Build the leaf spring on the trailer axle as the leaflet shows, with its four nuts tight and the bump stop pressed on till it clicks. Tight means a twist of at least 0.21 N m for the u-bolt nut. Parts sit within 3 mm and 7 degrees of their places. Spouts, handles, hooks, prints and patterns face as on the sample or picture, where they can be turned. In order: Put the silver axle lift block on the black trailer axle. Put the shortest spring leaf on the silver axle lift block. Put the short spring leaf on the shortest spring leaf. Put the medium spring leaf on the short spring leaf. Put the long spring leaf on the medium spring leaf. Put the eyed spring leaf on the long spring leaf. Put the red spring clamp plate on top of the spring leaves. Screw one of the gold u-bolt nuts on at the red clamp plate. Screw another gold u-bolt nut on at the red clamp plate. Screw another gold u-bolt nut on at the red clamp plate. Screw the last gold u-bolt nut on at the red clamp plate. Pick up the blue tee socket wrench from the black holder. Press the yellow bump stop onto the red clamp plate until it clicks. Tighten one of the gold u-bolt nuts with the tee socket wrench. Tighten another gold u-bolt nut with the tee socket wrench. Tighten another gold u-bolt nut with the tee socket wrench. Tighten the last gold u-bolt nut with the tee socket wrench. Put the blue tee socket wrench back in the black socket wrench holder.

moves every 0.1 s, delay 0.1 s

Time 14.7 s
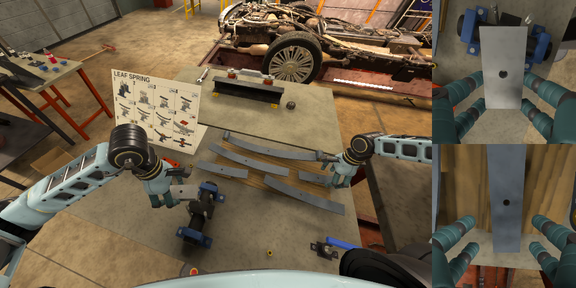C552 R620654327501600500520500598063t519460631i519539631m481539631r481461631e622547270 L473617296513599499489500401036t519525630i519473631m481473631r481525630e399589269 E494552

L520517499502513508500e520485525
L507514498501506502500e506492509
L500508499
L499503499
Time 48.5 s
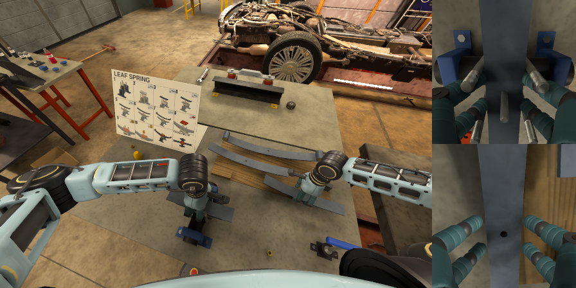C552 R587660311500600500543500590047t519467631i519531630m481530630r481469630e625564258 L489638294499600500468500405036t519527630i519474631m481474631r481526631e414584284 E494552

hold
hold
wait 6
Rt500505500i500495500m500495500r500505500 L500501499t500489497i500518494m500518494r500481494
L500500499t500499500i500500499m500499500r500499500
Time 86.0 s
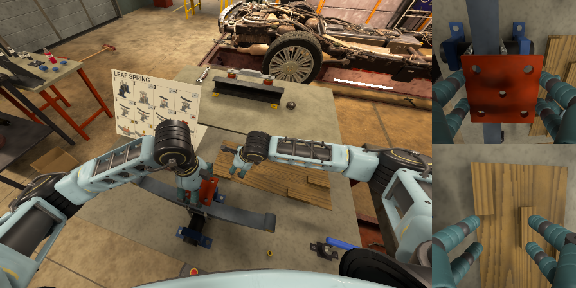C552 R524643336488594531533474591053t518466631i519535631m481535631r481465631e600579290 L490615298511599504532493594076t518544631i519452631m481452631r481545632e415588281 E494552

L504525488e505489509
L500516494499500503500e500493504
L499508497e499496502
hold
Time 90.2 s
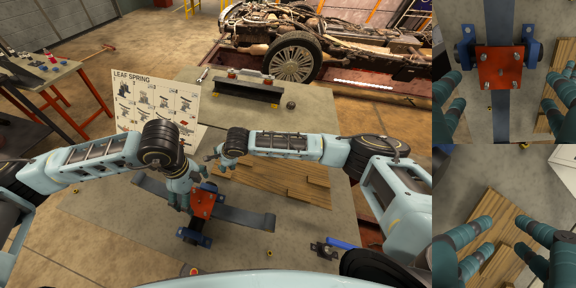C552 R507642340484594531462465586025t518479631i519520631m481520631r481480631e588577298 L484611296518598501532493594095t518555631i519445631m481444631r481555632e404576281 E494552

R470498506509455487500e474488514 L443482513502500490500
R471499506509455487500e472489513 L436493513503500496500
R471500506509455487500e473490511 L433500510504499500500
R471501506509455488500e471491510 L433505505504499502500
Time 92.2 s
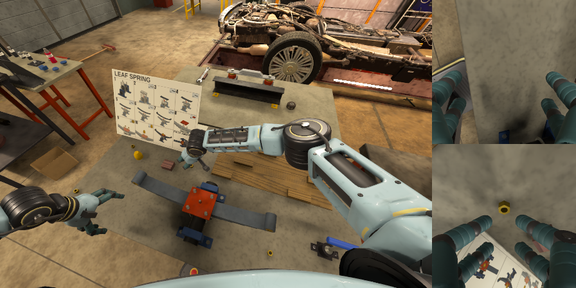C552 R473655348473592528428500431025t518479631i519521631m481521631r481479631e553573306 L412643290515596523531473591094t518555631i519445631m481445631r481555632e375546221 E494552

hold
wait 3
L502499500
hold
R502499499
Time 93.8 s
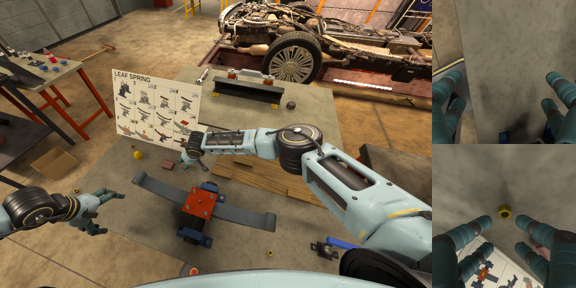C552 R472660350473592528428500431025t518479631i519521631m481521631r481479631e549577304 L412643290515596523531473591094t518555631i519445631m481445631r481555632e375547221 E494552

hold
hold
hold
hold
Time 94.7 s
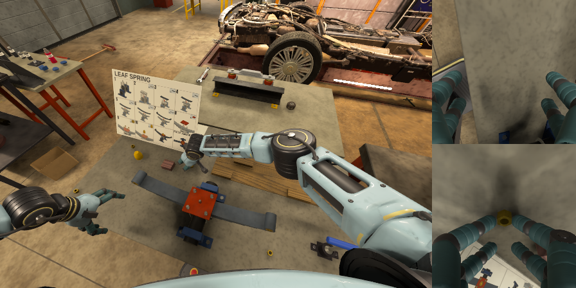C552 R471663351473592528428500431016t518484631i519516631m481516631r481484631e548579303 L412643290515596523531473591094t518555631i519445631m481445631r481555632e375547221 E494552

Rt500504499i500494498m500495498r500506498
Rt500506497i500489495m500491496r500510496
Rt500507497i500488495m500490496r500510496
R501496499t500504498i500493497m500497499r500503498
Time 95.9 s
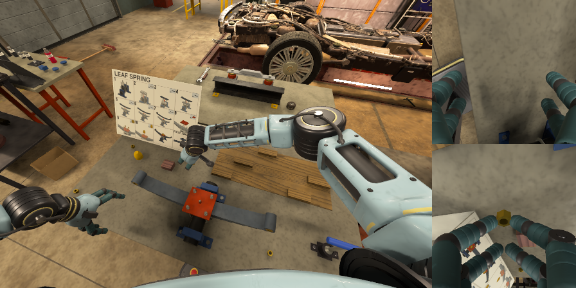C552 R475644341474592528452513413012t518486630i519514631m481508629r481492629e557567308 L412643290515596523531473591094t518555631i519445631m481445631r481555632e375547221 E494552

R523457449510457486500i500489496m500495498r500505498
R524460447509456486500t500507497i500488495
R524462446508455486500
R524464447503456489500
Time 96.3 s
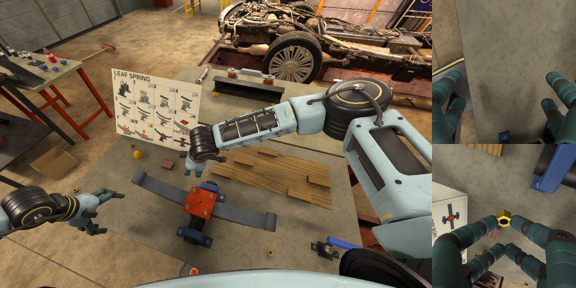C552 R482628325475593527501528404011t518487630i519514631m481507628r481494628e567552309 L412642290515596523531473591094t518555631i519445631m481445631r481555632e375546221 E494552

R524468450496457493500
R523472453485459497500
R522477456475462500500
R519487459471466501500
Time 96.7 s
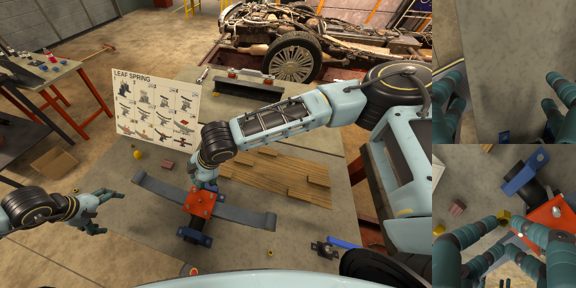C552 R490618308473596508548521415011t518486630i519514630m481507628r481494628e576543307 L412642290515596524531473591094t518555631i519445631m481445631r481555632e375546221 E494552

R517501462474470502500
R513511470481478503500
R508515481489487502500e503516500
R504513491495494501500t500506498i500490496m500498499r500502499
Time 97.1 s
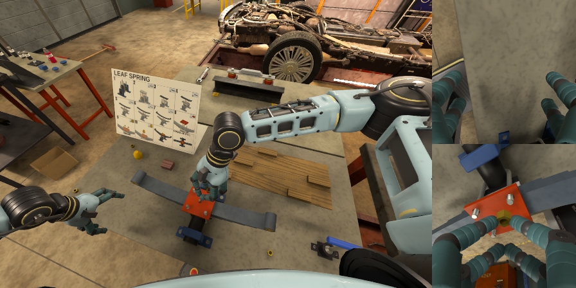C552 R494618296473593474573502431011t518486630i519514630m481507628r481494628e583549306 L412642290515596523531473591094t518555631i519445631m481445631r481555632e375546221 E494552

R502509496t500503499i500494498m500502500r500498500
Rt500502500i500496499m500503501r500497501
hold
hold
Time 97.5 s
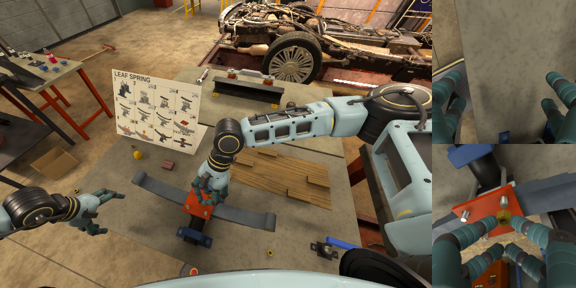C552 R495622294474592471575500434013t518486631i519514631m481509628r481492629e583552306 L412643290515596523531473591094t518555631i519445631m481445631r481555632e375547221 E494552

Rt500504499i500494499
hold
R503501501502502501500
R505502503503504502500
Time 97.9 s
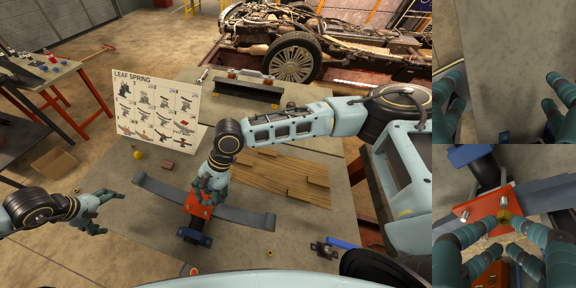C552 R495622294474592471575500434012t518486631i519514631m481510629r481491629e583552306 L412643290515596523531473591094t518555631i519445631m481445631r481555632e375547221 E494552

R505504502
R504505501
R502507500
R501507500
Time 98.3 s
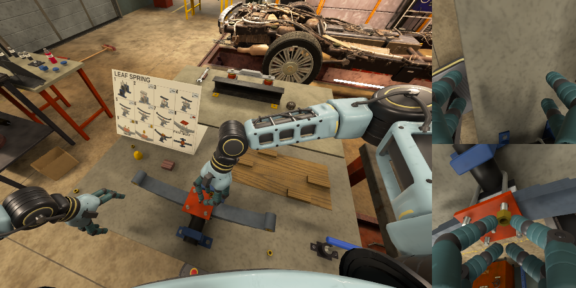C552 R496623295471592474572503431012t518486631i519514632m481510629r481491629e585552305 L412643290515596523531473591094t518555631i519445631m481445631r481555632e375547221 E494552

R501508499
R501507499500504500500
R499505501500523501500
R498503503501545501500e511494496
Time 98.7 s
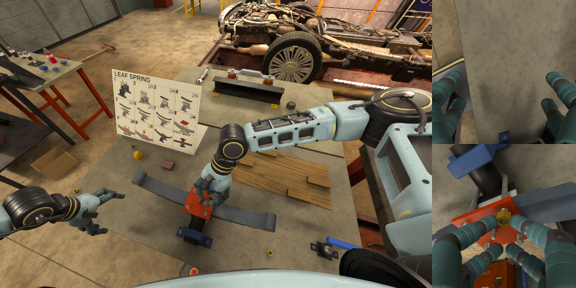C552 R496626296471592475570503429012t518486631i519514632m481510629r481491629e585554305 L412643290515596523531473591094t518555631i519445631m481445631r481555632e375547221 E494552

R498502505501561501500t500504499i500493497m500498500r500502500
R498501506500568501500t500505498i500491496m500497499r500503499
R499500506500571502500t500506498i500490496m500496499r500504499 L501500500
R500500507500572502500t500507497i500489495m500496498r500504498
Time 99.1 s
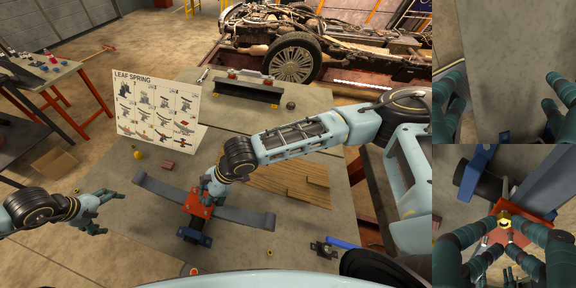C552 R495627298462593499511503401012t518486631i519514631m481508629r481493629e588552304 L412643291515596524531473591094t518555631i519445631m481445631r481555632e375547222 E494552

R501500507501572502500t500508497i500488495m500495498r500505498e480516508
R503499507501572502500i500487495m500495498r500505497
R504499506501572502500
R505499505501572502500
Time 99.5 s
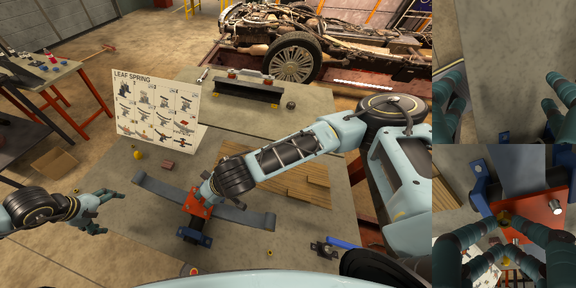C552 R496626301474593527434503425011t518487630i519514631m481507628r481494628e583557306 L412643291515596523531473591094t518555631i519445631m481445631r481555632e375547222 E494552

R506499504502572501500
R507499503502572501500e458524503
R507500501502572501500e461516502
R508500500501571501500e462496503
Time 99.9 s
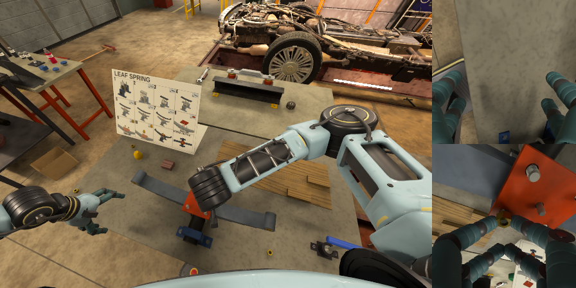C552 R498626303502592538400503498011t518486630i519514631m481507628r481494628e570565308 L412643291515596524531473591094t518555631i519445631m481445631r481555632e375547222 E494552

R508500498501571500500e462478504
R508499497501572500500e468469504
R507499496501572500500e477476502
R506499495501572500500e486482501
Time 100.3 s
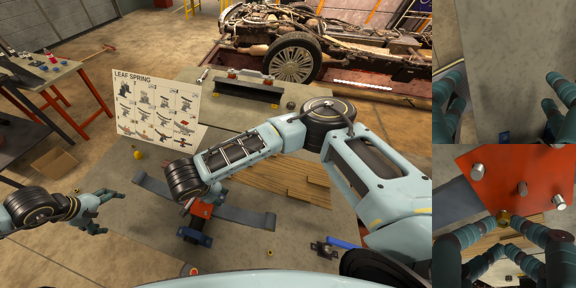C552 R501627302529592525430503571011t518486631i519513630m481507628r481494628e558561309 L412643291515596523531473591094t518555631i519445631m481445631r481555632e375547222 E494552

R505499494501572500500e495495500
R503500493501572500500e505504500
R502500493500572500500e514510500
R501500493500568500500
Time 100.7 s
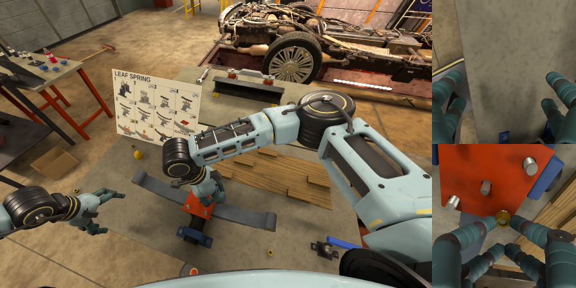C552 R503627299538592496505502600011t518485631i519513630m481507628r481494628e555558310 L412643291515596523531473591094t518555631i519445631m481445631r481555632e375547222 E494552

R501500495500549500500
R501500497500527500500
hold
Rt501509497i499489496
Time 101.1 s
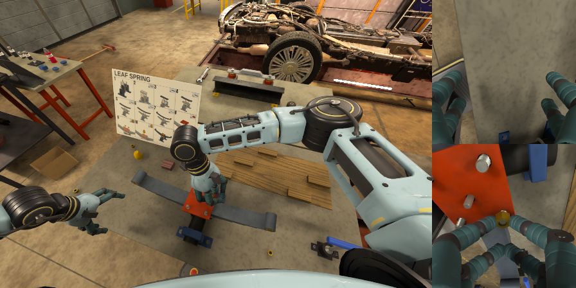C552 R502626297531592477554503584011t518485631i519513630m481507628r481494628e560561309 L412643291515596523531473591094t518555631i519445631m481445631r481555632e375547221 E494552

hold
hold
R502499500t500504499i500494498m500498499r500502499
Rt499500500i500500499m500499500r500499500
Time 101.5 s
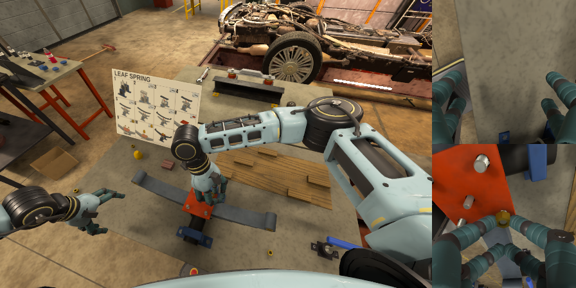C552 R502626297531592476555503583012t519485631i519513631m481507628r481494628e561561309 L412643291515596523531473591094t518555631i519445631m481445631r481555632e375547222 E494552

R502498500t499498500i500502500m500502500r500498500
R502497499t500496500i500504500m500504500r500496500
R502491499501500501500t500495499i500507500m500509501r500492501
R503485500502500503500t500495500m500510502r500490502
R509478503504501508500t500498500i500504500m500509502r500491502
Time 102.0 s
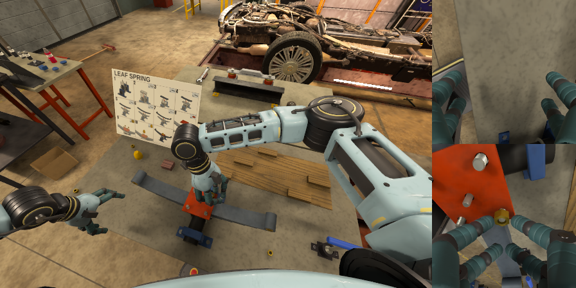C552 R502625297530592477556503583020t518481631i519517631m481511628r481490628e561561309 L412643290515596523531473591094t518555631i519445631m481445631r481555632e375547221 E494552

R516475505507501514500m500506502r500493502
R522478508508501519500m500504501
R525484509509501521500
R527490510508501522500
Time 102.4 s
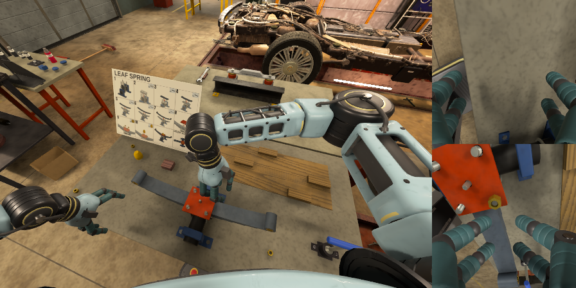C552 R506618299517597483556505583026t518479631i519520631m481519631r481480631e573557308 L412643290515596523531473591094t518555631i519445631m481445631r481555632e375547221 E494552

R528494511508501522500
R530498512508501522500
R533501514509501521500
R541504518509501519500
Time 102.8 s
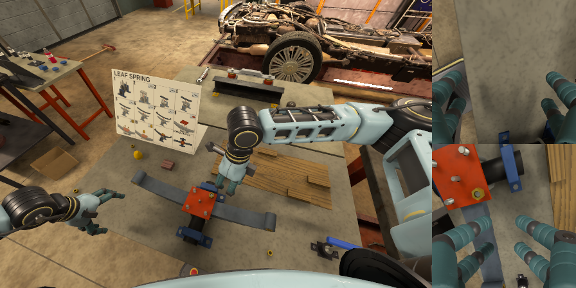C552 R514615303491599493555511583026t518479631i519521631m481520631r481480631e595557300 L412643290515596523531473591094t518555631i519445631m481445631r481555632e375547221 E494552

R549508523509501515500
R554514526510501506500e544499450
R555521527511501497500e529498462
R548530524511502495500e519500471
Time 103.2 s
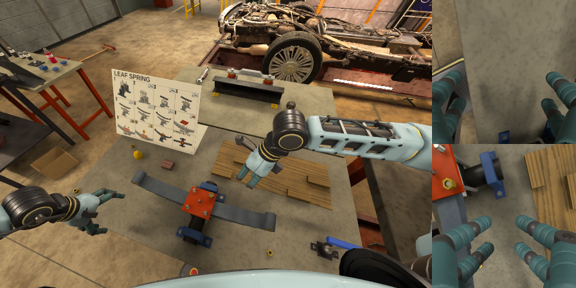C552 R528618311473596503554512584026t518479631i519521631m481520631r481480631e615558283 L412643291515596524531473591094t518555631i519445631m481445631r481555632e375547221 E494552

R539536519510502496500
R526534512508501499500
R515527505505500501500
R507516501503500502500
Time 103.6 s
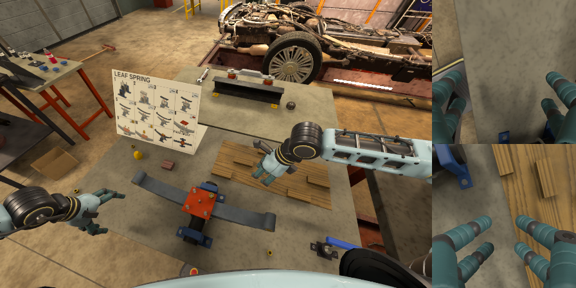C552 R542629318477596515555500583026t518479631i519521631m481520631r481480631e621559273 L412643291515596523531473591094t518555631i519445631m481445631r481555632e375547222 E494552

hold
hold
hold
hold
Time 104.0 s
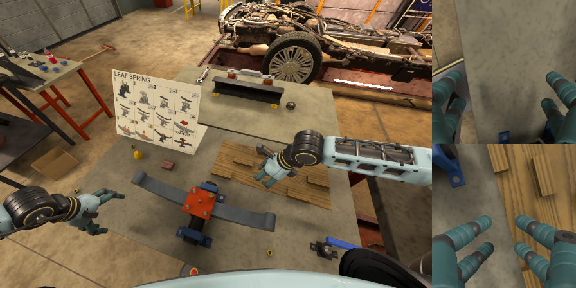C552 R544633319475595517555499583026t518479631i519521631m481520631r481480631e621560272 L412643291515596523531473591094t518555631i519445631m481445631r481555632e375547222 E494552

hold
L501499499
R500496499e499496501 L501495499e500498498
R500489499e500489501 L500489499e500492498
R500481499e500482501 L500480499e500483498
R500473499e500477500 L500473499e500476497
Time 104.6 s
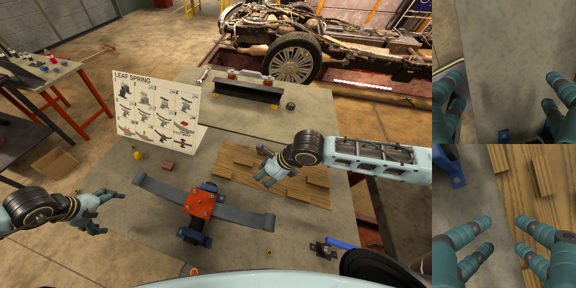C552 R544633319475595517555499583026t518479631i519521631m481520631r481480631e621561272 L412643290515596523531473591094t518555631i519445631m481445631r481555632e375548221 E494552

R500469499e500474500 L501469499e500473498
R501468499e500472500 L501469499e500472499
R501473499e500473500 L500473499e500474500
R501475499e500475501 L500475500e499475501
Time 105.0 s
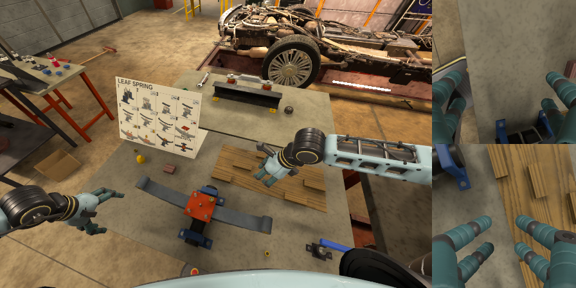C552 R544631319475595517555499583026t518479631i519521631m481520631r481480631e621561272 L412641290515596523531473591094t518555631i519445631m481445631r481555632e375548220 E494552

R500477499e500477501 L500477500e499477501
R500476499e500477501 L501476499e499476501
R500475499e500476501 L501475499e499476500
R500475499e500475501 L501475499e499476500
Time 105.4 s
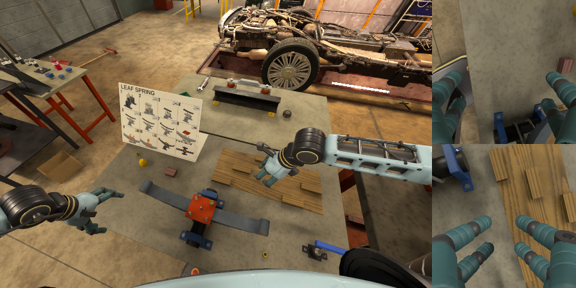C552 R544631319475595517555499583026t518479631i519521631m481520631r481480631e622560272 L412641291515596523531473591094t518555631i519445631m481445631r481555632e375547221 E494552

R500474499e500475501 L500474499e499476499
R501477499e499475501 L500476499e500476501
R501482499e499477502 L500482499e499479503
hold
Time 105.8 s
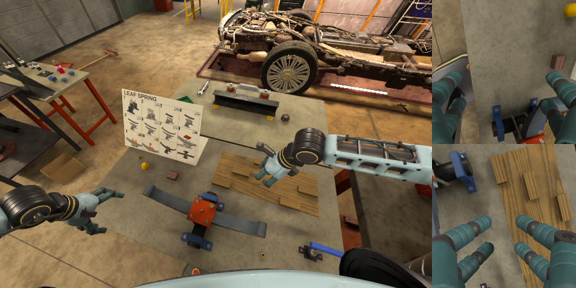C552 R544632319475595517555499583026t518479631i519521631m481520631r481480631e621560272 L412642291515596523531473591094t518555631i519445631m481445631r481555632e375548220 E494552

hold
hold
hold
B500501499
B499506492
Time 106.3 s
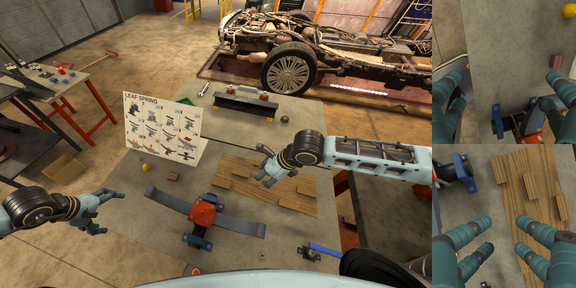C552 R544633319475595517555499583026t518479631i519521631m481520631r481480631e621559272 L412643291515596523531473591094t518555631i519445631m481445631r481555632e375547221 E494552

B497514481
B495523467
B493532455
B492540445
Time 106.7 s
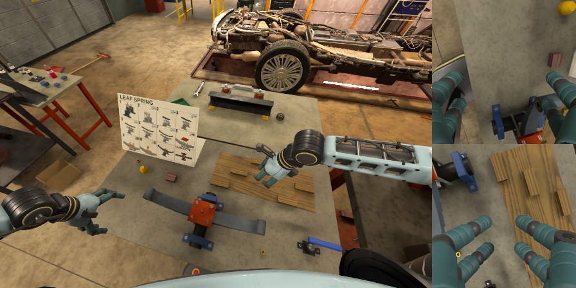C552 R543633318475595517555500583026t518479631i519521631m481520631r481480631e620559271 L411642290514596523531473591094t518555631i519445631m481445631r481555632e373547220 E494552

L497500498 B492546438
R498499499 B491551432
B491553427
B491554425
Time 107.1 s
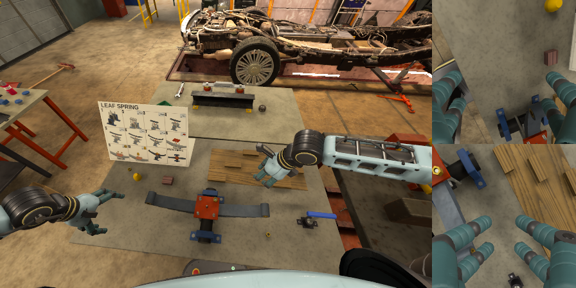C552 R544633319475595517555499583026t518479631i519521631m481520631r481480631e621559272 L412643291515596524531473591094t518555631i519445631m481445631r481555632e374547222 E494552

B491553427
B491551431
B492547436
B493541444
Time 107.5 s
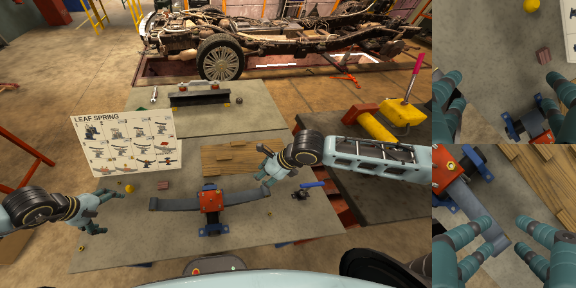C552 R544632319475595517555499583026t518479631i519521631m481520631r481480631e622559272 L412643291515596523531473591094t518555631i519445631m481445631r481555632e375547222 E494552

B494533454
B495525465
B497516478
B498507491
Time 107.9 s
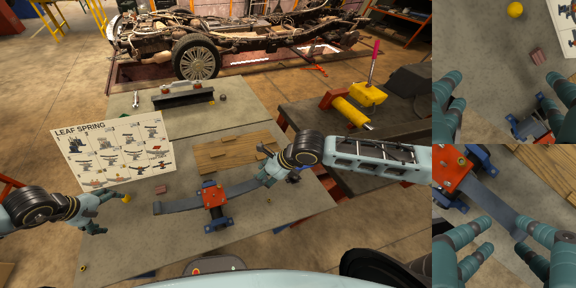C552 R545632319475595517555499583026t518479631i519521631m481520631r481480631e623559272 L413643291515596523531473591094t518555631i519445631m481445631r481555632e376547222 E494552

hold
hold
hold
hold
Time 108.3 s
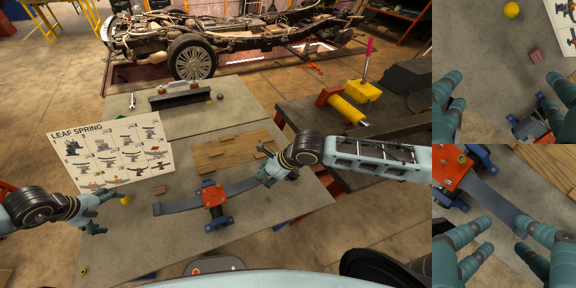C552 R544633319475595517555499583026t518479631i519521631m481520631r481480631e621559272 L412642291515596523531473591094t518555631i519445631m481445631r481555632e375547221 E494552

hold
E506502
E527509
E552517
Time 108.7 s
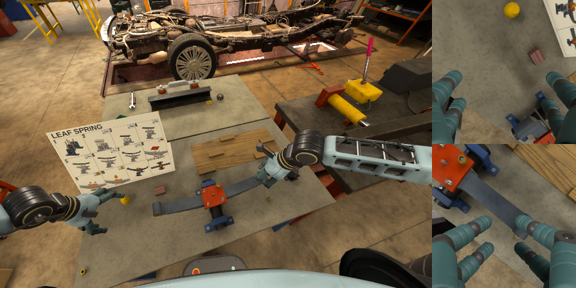C552 R544632318475595517556499583026t518479631i519521631m481520631r481480631e622559271 L412643291515596523531473591094t518555631i519445631m481445631r481555632e375547222 E495552

E566522
E559519
hold
hold
